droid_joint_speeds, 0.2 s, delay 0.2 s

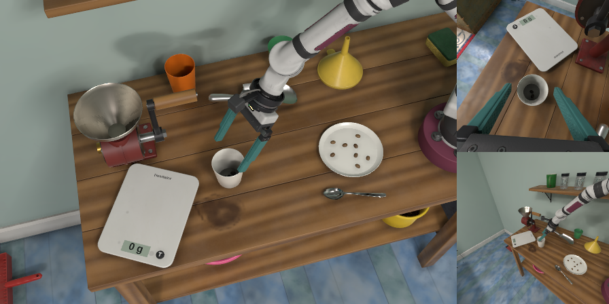R joints 57 37 102 -123 -24 -70, 338 -404 118, 48 -23 -85, -44 -90 0, 80. Camera 779 -99 1040, -41 -29 -87, -52 86 -4

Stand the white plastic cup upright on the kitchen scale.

[0.01, 0.01, 0.02, 0.19, 0.00, -0.18, 0.00]
